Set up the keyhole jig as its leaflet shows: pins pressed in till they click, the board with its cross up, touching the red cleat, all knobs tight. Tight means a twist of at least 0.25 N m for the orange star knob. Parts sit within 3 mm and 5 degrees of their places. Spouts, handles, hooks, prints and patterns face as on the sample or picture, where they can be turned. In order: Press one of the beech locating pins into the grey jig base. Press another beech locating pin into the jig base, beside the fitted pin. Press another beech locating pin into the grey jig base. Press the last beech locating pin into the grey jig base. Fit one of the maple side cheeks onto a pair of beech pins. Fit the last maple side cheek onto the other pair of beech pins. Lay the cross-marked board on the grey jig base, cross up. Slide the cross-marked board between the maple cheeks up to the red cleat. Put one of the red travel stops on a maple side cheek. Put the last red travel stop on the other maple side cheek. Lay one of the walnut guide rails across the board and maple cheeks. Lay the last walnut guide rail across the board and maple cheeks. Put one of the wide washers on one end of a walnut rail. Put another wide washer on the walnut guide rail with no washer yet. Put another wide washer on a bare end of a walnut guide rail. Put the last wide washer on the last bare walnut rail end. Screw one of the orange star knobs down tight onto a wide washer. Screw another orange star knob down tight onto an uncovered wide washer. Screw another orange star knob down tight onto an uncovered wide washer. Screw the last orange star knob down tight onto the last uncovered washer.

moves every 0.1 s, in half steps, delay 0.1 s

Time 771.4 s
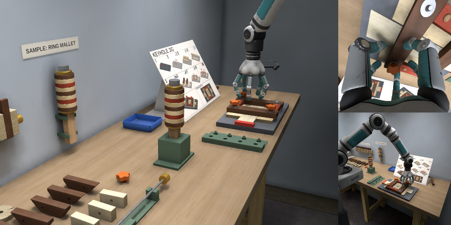C519 R587600607500600499418500443076t500455647i543486646m526536647r479543647l457486647e618461547

R529498528r493497501
R540498512r495493500
R546498495r500491499
R540498473r503489499
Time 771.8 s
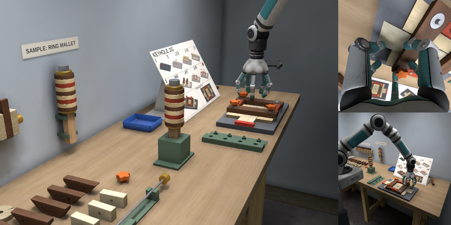C519 R594600611500600500417500444082t500455647i543486646m526536647r466544648l457486647e622461549

R527498457r507490499
R503500447r508492499
R480502447r512499499
R462502464r509505500
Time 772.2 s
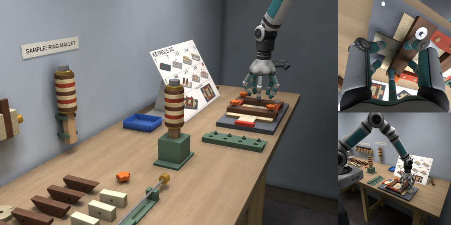C519 R596599603499600500417500445068t500455647i543486646m526536647r472523644l457486647e622457546

R454504487r505512502
R457504510r499512503
R467502522r495511503
R482500519r493509502
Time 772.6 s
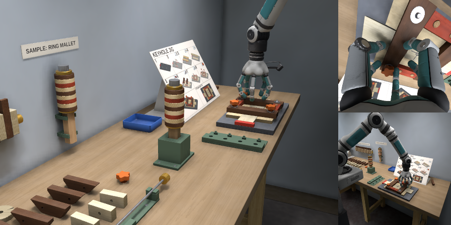C519 R587600603500600500417500444071t500455647i543486646m526536647r481536646l457486647e618459546

Rr494507502
Rr494505501
Rr493500501
Rr494498500
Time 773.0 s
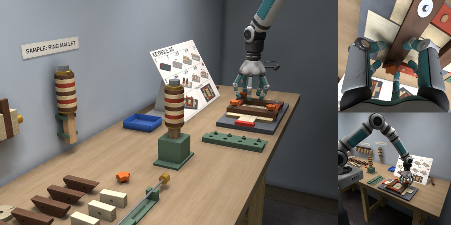C519 R587600605500600500418500443077t500455647i543486646m526536647r475543647l457486647e618460546

Rr497497500
Rr497495500
R502498500r498494499
Rr498493499
Rr499493499
Rr499492499
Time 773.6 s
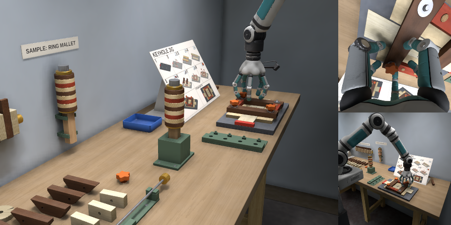C519 R586600604500600500418500443077t500455647i543486646m526536647r472541647l457486647e618460546

Rr499491499
R500498502500508500500t500503500i497501500m498497500r499497499l503501500
R491496504500518500500t500507500i494502500m496494500r499498499l507502500
R480494508502530500500t500510500i491503500m494491500l510503500
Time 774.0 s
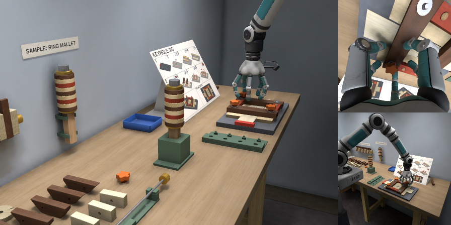C519 R585600605500600499415500448073t500458647i540487646m524534647r472541647l460487647e617461546

R471494511502542500500t500511500i489503500m493490500r499499500l511503500
R472496507500542500500t500511500i489503500m493490500l511503500
R481496504500528500500t500511500i489503500m493491500l511504500
R492496500500514500500t500511500i489504500m493491500l511504500
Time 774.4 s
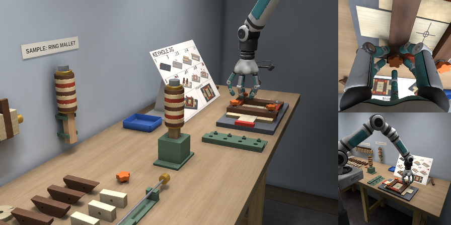C519 R580600607500600500404500472054t500472647i528491647m516523647r471540647l473491647e615462547

Rt500511500i488504500m493490500l511504500
R502498498500504500500t500505500i490503500m496495499l506502500
R502500498500510500500t500500499i497501500m499498499l506502500
R500500500500534500500t500508496i490503494m492488493r507491498l511504494
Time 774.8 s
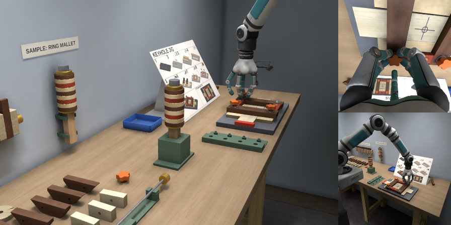C519 R580599607501600500403501478045t500480647i519494648m512518648r471540647l480494648e614462546

R500500500500566500500t500516492i480506487m486479486r514481494l521507486
R502498498500590500500t500516491i479507485m485480485r514481493l522506485
R500496500502602500500t500515491i478508485m484479484r510486494l523505485
R500496500502608500500t500516490i476507484m483476481r506492496l526505483
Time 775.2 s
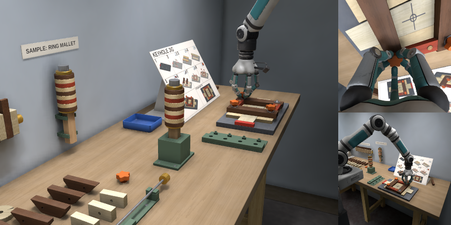C519 R580600607501600499407501537026t500483645i517495646m511517647r485521640l482496646e614463547

R500496502502608500500t500518490i474508482m482474479r504494498l528505481
R500496502500608500500t500518489
R500496502500608500500r502497498
R502496502502610500500i475508482r502497498
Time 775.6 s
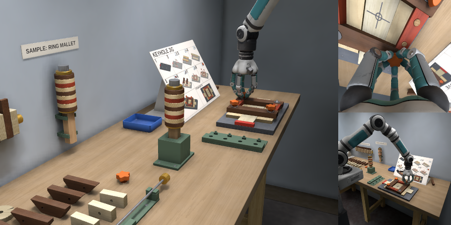C519 R580600606500600499461501592023t500483645i517495646m511516647r487518640l482496646e614463547

R502494502502610500500
R502494502500610500500
R502496502500610500500i475510482m480476479l528501481
R502496502502598500500m478477479r499495498l528499482
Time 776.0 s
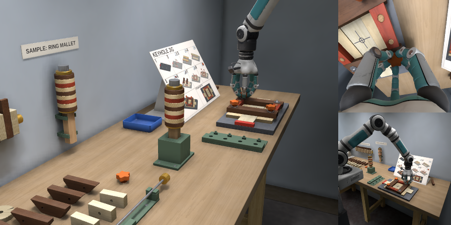C519 R580600606500600499538501592025t500482645i517492646m515514647r490520639l483499646e614462547

R501494504502578500500i476513483m476478479l527497483
R501494504500552500500m474479479r497493499l527494484
Ri476515482m473480478r497493498l526493484
Ri476516482m472481478r497492498l526491484
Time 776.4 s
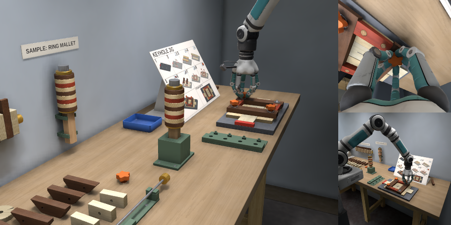C519 R580600606500600499569500572026t500482646i518491646m517513647r490520640l484500645e614462547

R501496504502506500500
Rt501519488i476517482m471481478l527489484
hold
R501494504t500510495i487508493m485488491r499496499l515496493
Rt500501500i499500500m500499500r501500500l500501500
R501494504t500499500i501500500m500501500r500501500l499500500
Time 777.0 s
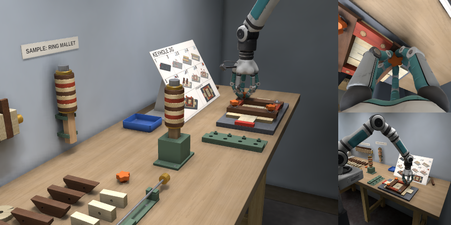C519 R580600606500600500570500572026t500481646i518491647m517513647r489520640l483499646e615462546

Rr499501500
Rt500500499i500501499m499501499l500499499
Rt500500499i501502499m499502499r498501500l499499499
R499490504t500496499i505501499m501505499r496504501l495497499
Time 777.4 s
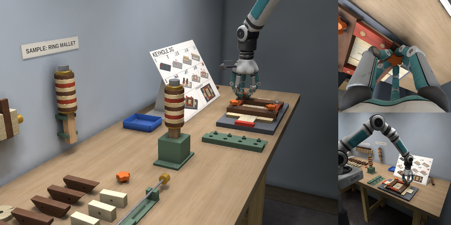C519 R580599606500600500571500571030t500479646i519489647m519514647r489521640l481500646e615462546

R499480504t500490499i512500499m503512499r490510504l487492500
R496466497t500485499i516500499m504515499r487514505l483489500
R491456486t500485500i514498501m504512501r487515505l483489501
R472452468t500492501i507498501r491510503l492495501
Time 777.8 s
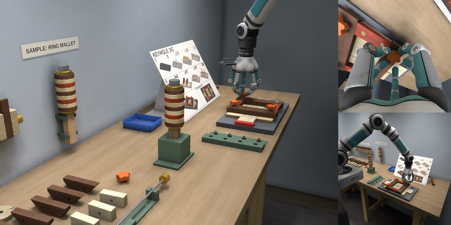C519 R579595606500600500571500570056t500466645i532490646m521526646r478532644l468491645e615459544

R452460447t500499501i502499501m501503501l498499501
R432474431r498501501
R421488419
R414496413r501499500l501500500
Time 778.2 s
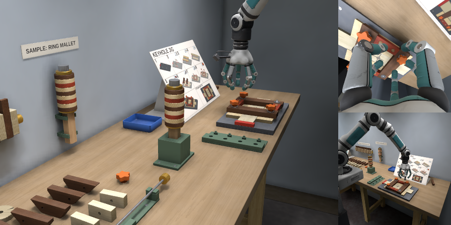C519 R567588595500600500571500570067t500462646i536488647m523531647r471540647l463488646e610454535

R412498411r502498500
R414500411r502497500
R414500411r502497500
R414498411
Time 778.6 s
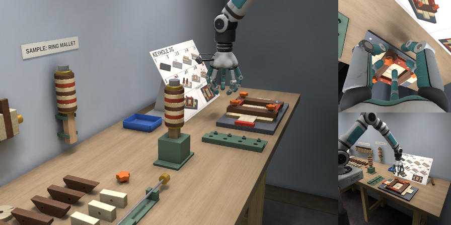C519 R548588576500600501571499570065t500462646i536488647m523531647r473537647l464488646e602454526

R414498411r502498500
R414498413r502498500
R414498413r502497500
R414498411
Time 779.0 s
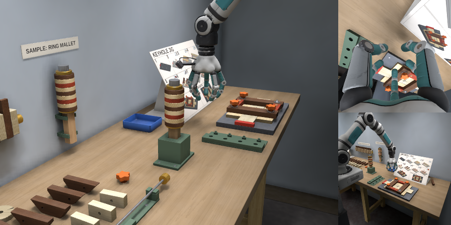C519 R529588557501600501571499570063t500462646i536488647m523531647r475535647l464488646e593456517

R414498411r502497500
R414498413
R414498413r502498500
R416498413
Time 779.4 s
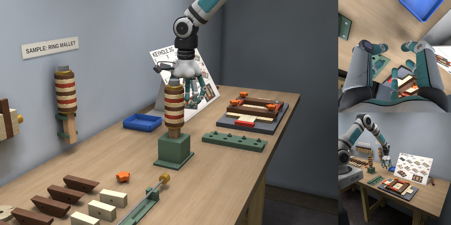C519 R512588540501600501571499570061t500462647i536488647m523531647r477532647l464488646e586460511

R416498413
R414498413
R416498413500498502500
R423500409500490502500
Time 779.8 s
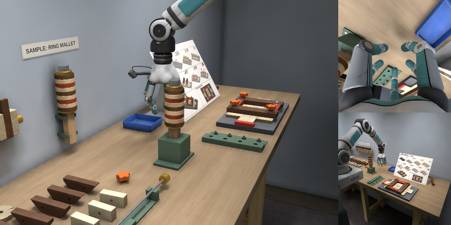C519 R493588521501600500571499570060t500462647i536488647m523531647r478531647l464488646e577469502

R434504403498478502500
R448508396498460502500
R463512390500442502500
R474514385500430502500
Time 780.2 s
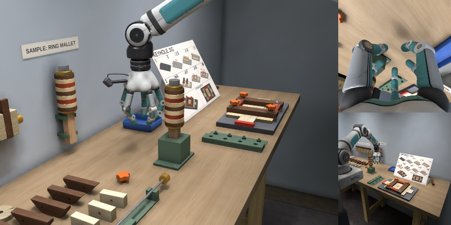C519 R477590496501600500554500584060t500462647i536488647m523531647r478531647l464488646e568482489

R479516381500424502500
R479516381498424502500
R481518384498426500500
R484518397500434500500
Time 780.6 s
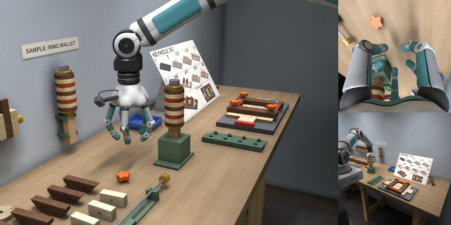C519 R472593471500600500501500600060t500462647i536488647m523531647r478531647l464488646e565491477

R488516418500446500500
R492514447498464502500
R497512475498482502500
R502508492
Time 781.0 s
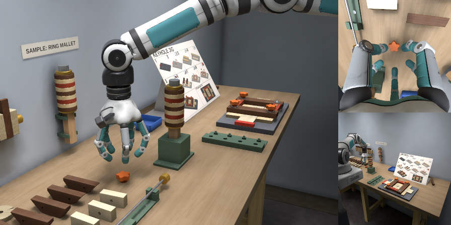C519 R469598455500600500467500594060t500462647i536488647m523531647r478531647l464488646e564499471

R504506499
R504504501500500500500
hold
hold
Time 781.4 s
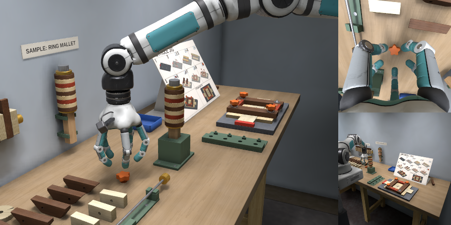C519 R469599455500600500465500594060t500462647i536488647m523531647r478531647l464488646e564501471

hold
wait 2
R504494503
R505494503
hold
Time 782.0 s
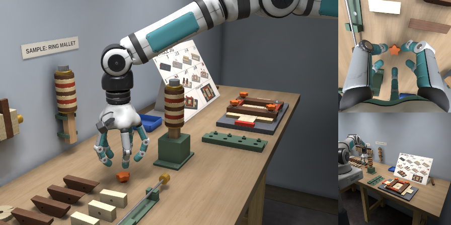C519 R469599455500600500465500594060t500462647i536488647m523531647r478531647l464488646e564500471

hold
hold
R504508501t500503500i497501500m497497500r502497500l503501500
R504520501500502500500t500505500i495502500m497496500r503496500l504501500
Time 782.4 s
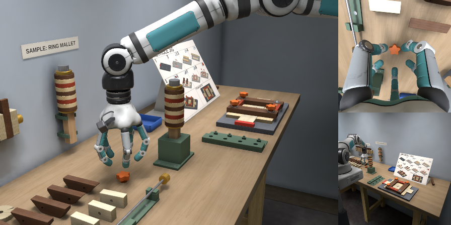C519 R469599455500600500465500594059t500463647i535488647m522530647r478530647l464488646e564500471

R504536501500504502500t500505500i495502500m497495500r503496500l504501500
R504544503t500504500i496501500m498497500r502496500l504501500
R505542503500502500500t500503499i496501498m497496498r502496498l504501499
R502532500t500508497i488504495m492489495r507490495l512504496
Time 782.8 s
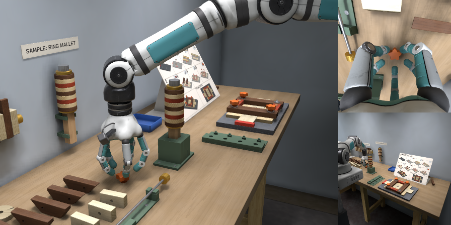C519 R470607455500600500467500594048t500468646i531490647m519526647r481526647l469489646e563504471

R504520501t500500501i499500500m499500500r500500501l501501500
R504508501t500502499i496501499m498497499r502497499l503501499
R504502501t500496501i505498502m503505502r497504502l496499502
Rt500498501i504499502
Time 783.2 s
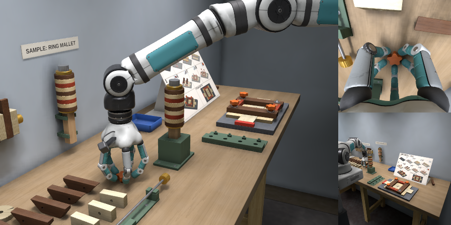C519 R470612455500600500468500595040t500471645i525491645m516522645r484522645l473491645e563509471

Rr498503502
hold
Rt500501500i499501500m500500501r500500501l501500500
Rt500505500i495502500m498496501r503496500l504501501
R504498501t500508500i492503500m496493500r505494500l507502500
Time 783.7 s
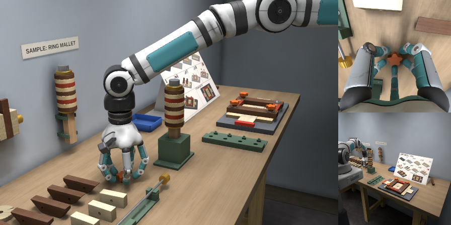C519 R470612455500600500468500595045t500470647i529491647m518525647r482525647l472491646e563509471

Rt500510500i490503500m494491500r506492500l510503500
Rt500511500i489503500m493491500r507491500l511504500
Rt500506500i494502500m496496500r504495500l505502500
Rt500501499i498500499m498498499r501498499
